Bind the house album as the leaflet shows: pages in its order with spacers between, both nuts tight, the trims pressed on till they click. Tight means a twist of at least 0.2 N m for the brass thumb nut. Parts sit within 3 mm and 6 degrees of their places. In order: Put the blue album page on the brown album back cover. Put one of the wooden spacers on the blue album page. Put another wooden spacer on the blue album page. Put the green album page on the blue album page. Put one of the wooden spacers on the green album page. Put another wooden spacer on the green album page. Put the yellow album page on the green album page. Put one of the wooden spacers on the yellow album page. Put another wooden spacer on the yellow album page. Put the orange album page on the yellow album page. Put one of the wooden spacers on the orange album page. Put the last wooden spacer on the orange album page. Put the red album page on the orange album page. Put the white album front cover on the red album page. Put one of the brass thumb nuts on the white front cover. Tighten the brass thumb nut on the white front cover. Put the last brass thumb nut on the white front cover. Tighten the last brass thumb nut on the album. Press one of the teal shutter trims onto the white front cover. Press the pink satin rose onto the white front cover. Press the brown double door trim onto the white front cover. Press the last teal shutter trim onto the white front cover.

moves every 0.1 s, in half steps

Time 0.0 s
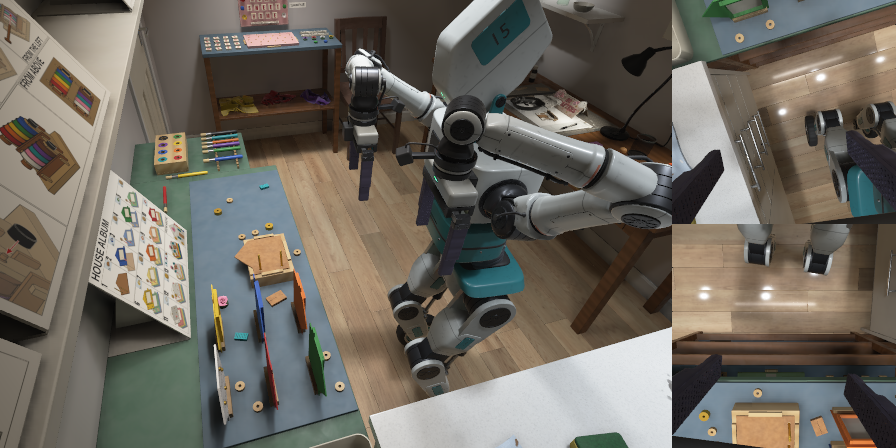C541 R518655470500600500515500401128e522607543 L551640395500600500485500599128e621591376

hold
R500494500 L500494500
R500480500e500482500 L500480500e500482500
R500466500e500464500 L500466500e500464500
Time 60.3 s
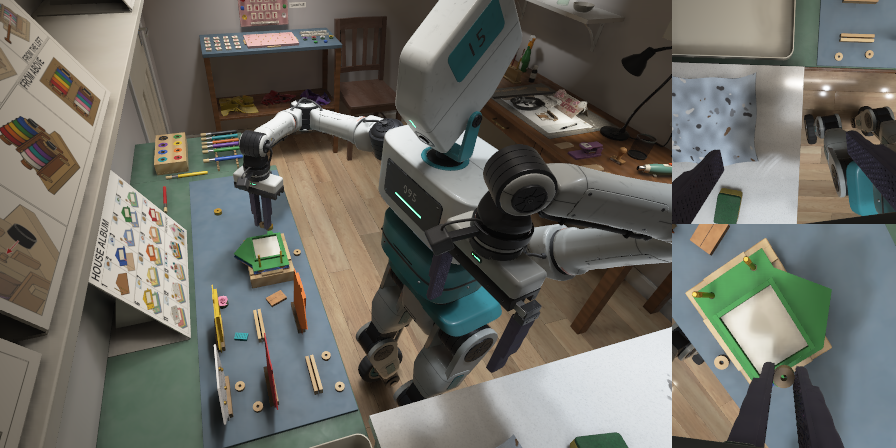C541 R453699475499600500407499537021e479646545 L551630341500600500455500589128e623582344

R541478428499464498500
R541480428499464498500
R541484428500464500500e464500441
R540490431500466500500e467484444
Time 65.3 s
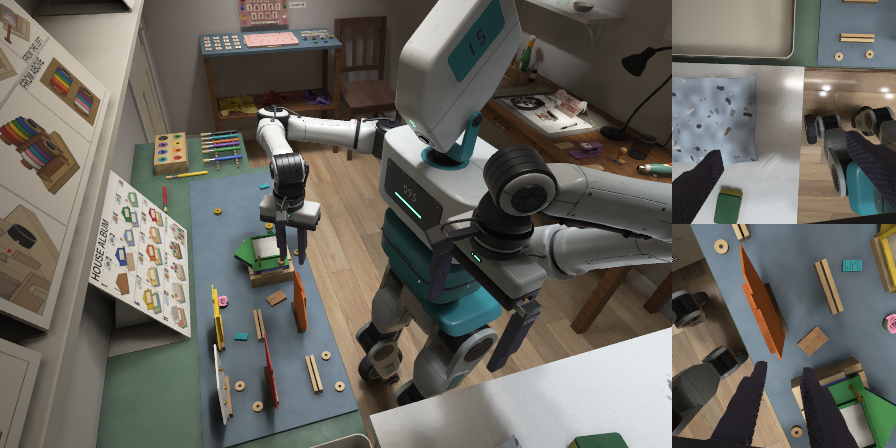C541 R479684427500600501404500527036e461631501 L551630341500600500455500589128e623581344

R544476411500530500500
R546484409497532499500
R544494409498532501500
R544506411498530501500
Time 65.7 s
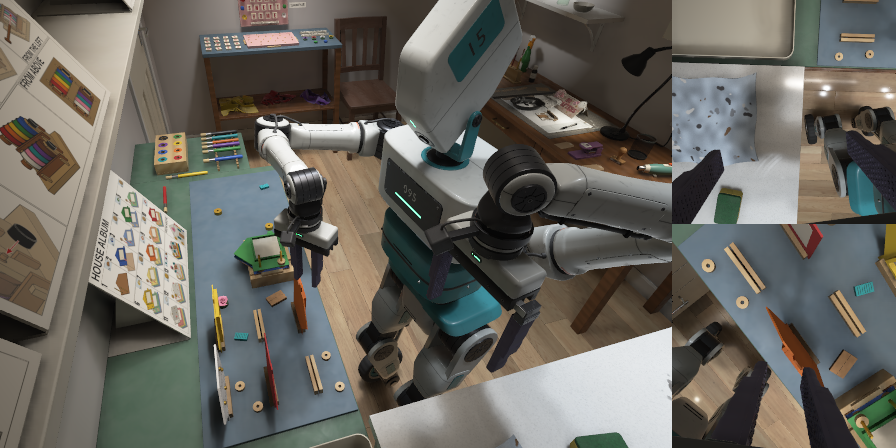C541 R490682407500600501413499549036e464627478 L551630341500600500455500589128e623581344

R541526417498528501500
R536548426498526501500
R530570439497522499500
R524584450497518499500
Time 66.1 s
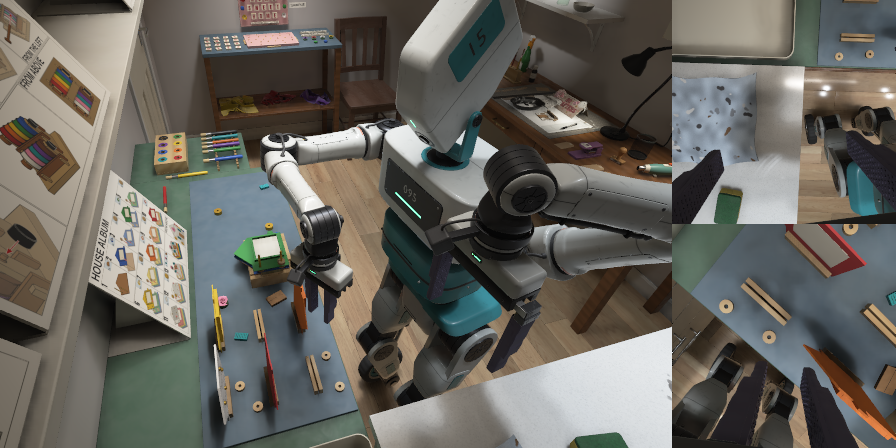C541 R497694391500600501424500565036e469630462 L551630341500600500455500589128e623581344

R516592462498512501500
R512594473498508501500
R507586486
R502572495498502501500
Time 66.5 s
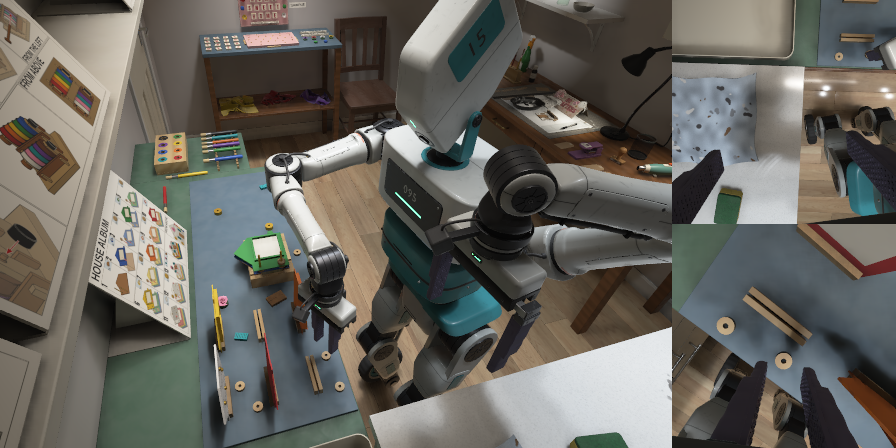C541 R500713386500600501427499569036e472640456 L551630341500600500455500589128e624581344

R500548500
R500524500
R498510501
hold
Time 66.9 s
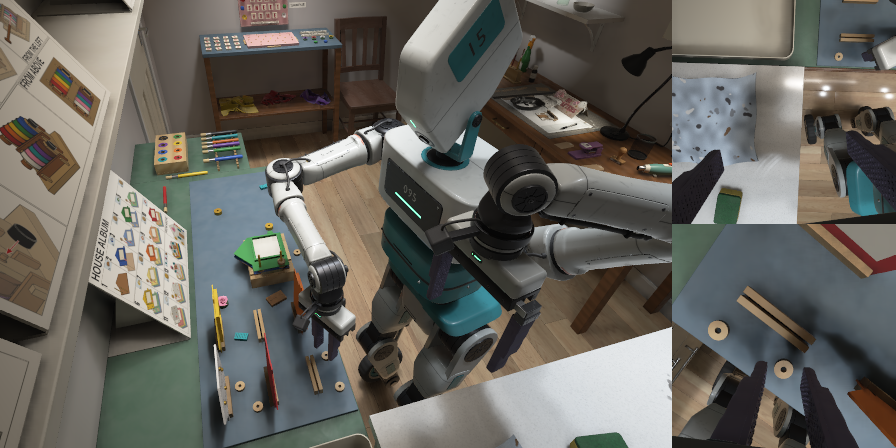C541 R500718386500600501428499569036e473644456 L551630341500600500455500589128e624581344

hold
hold
R500506500
R500512500
R503522501
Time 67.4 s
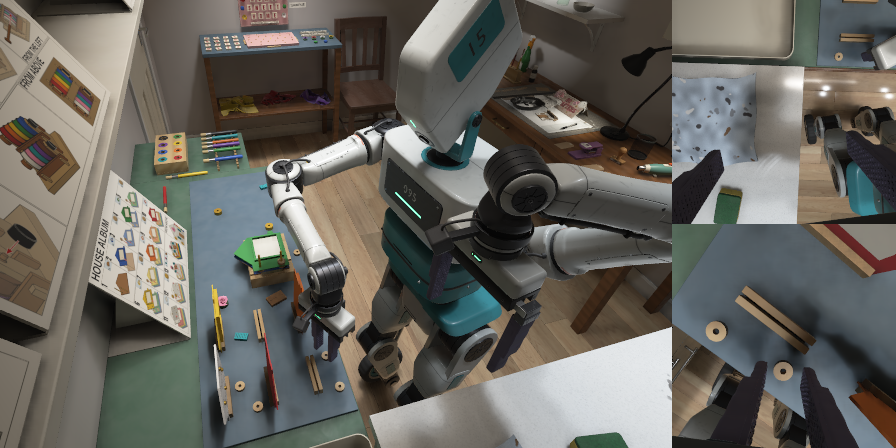C541 R500720386500600500428500569036e473644456 L551630341500600500455500589128e624581344

R503528501
R501526502498498501500
R501516502
hold
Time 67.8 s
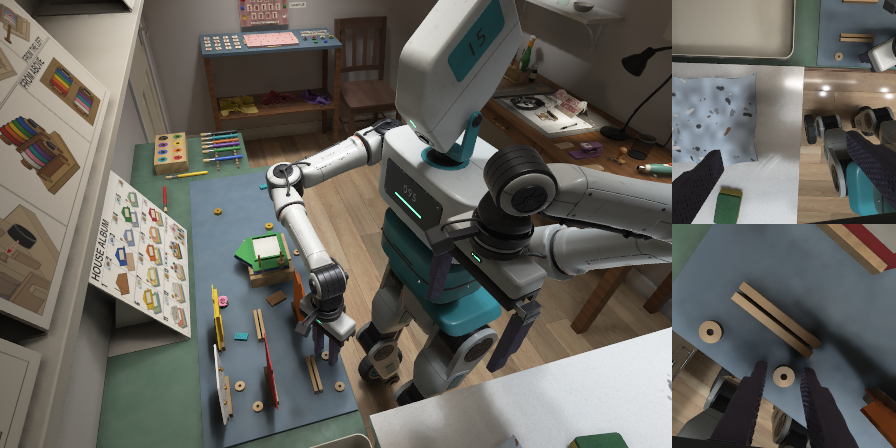C541 R500725387500600500427500568036e473647456 L551630341500600500455500589128e624581344

R500502500
hold
hold
R500500500500500500464
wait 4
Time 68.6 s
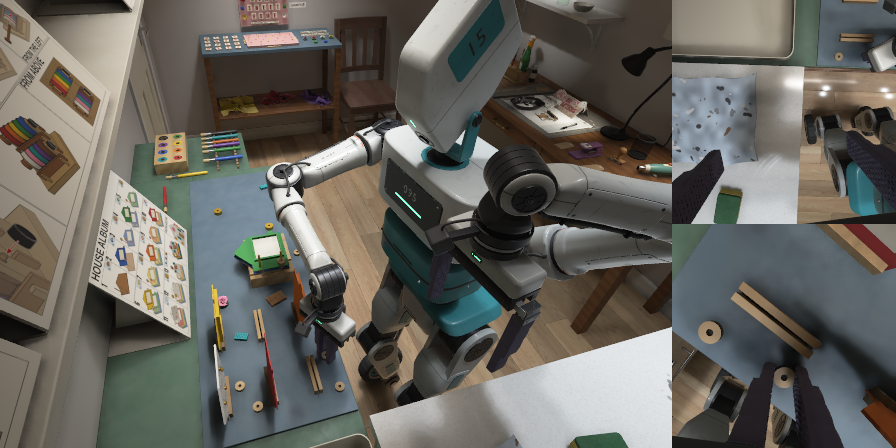C541 R500725387500600500427500568020e473647456 L551630341500600500455500589128e624581344

hold
R500498500
R500488500
R500474500
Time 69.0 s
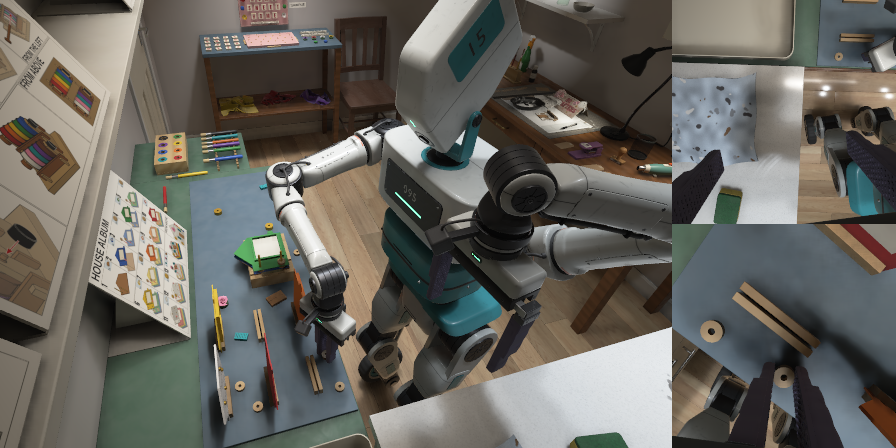C541 R500723387500600500427500568020e473647456 L551630341500600500455500589128e624581344

R500448500
R498422501
R493408509502498499500
R488404518502494499500
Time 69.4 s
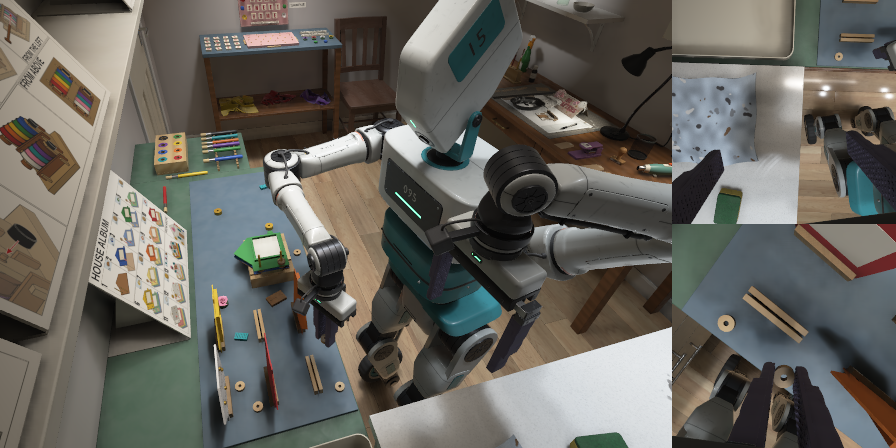C541 R499705388500600500426500567020e471639457 L551630341500600500455500589128e624581344

R479406527502490499500
R471410534502486499500
R464420544502484499500
R458432555502480499500
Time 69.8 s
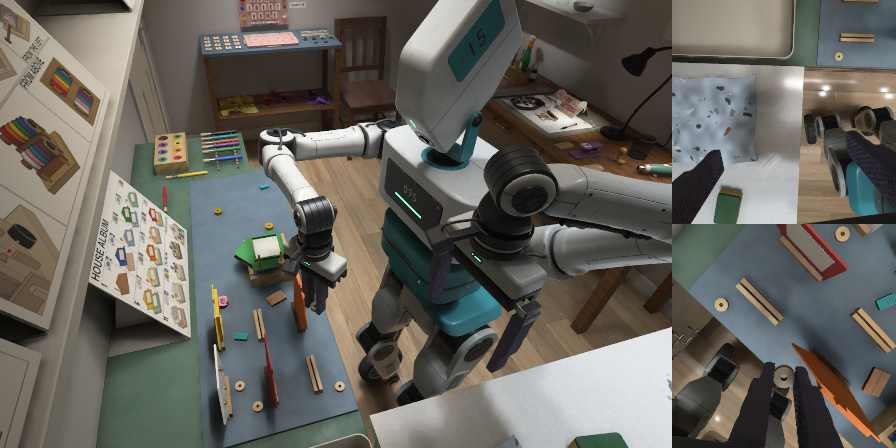C541 R492686396500600500419500558020e468629465 L551630341500600500455500589128e624582344

R450452565500476500500
R444474572500472500500
R440494578502472499500
R439508581502472499500
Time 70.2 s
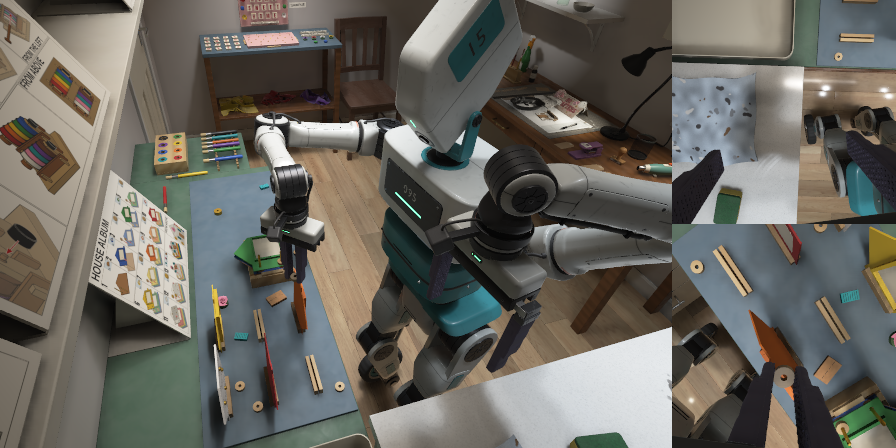C541 R479681413500600499408501540020e463627483 L551630341500600500455500589128e624582344

R438516579502470499500
R438520579503470501500
R440526578501470502500
R442532577500472500500
